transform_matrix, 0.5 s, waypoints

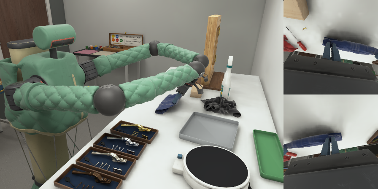R 729 201 77, -45 -3 -89, 6 -100 0, 7. L 716 380 76, -45 -3 -89, 6 -100 0, 6. Base. Camera 1042 -834 558, -41 82 -39, 89 45 0
right matrix: 0.890 0.056 -0.452 0.729 0.049 -0.998 -0.027 0.201 -0.453 0.001 -0.892 0.077; gripper: 0.007
left matrix: 0.890 0.059 -0.452 0.716 0.052 -0.998 -0.026 0.380 -0.453 -0.001 -0.892 0.076; gripper: 0.006
base: 0.000 0.000 0.000

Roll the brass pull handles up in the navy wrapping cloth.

right matrix: 0.881 0.056 -0.471 0.737 0.049 -0.998 -0.028 0.201 -0.471 0.001 -0.882 0.041; gripper: 0.005
left matrix: 0.880 0.057 -0.471 0.725 0.053 -0.998 -0.022 0.380 -0.471 -0.005 -0.882 0.042
